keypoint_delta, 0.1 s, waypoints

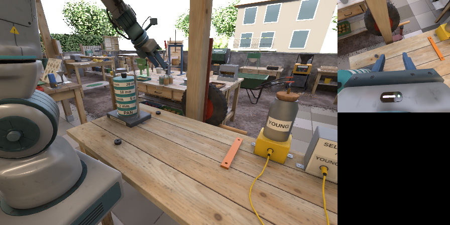R -41 82 719, 51 76 40, 61 1 -80, 50. Base. Camera 408, 0 40 92, 100 1 0

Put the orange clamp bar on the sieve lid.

R532498489512500494503500488 B500500500
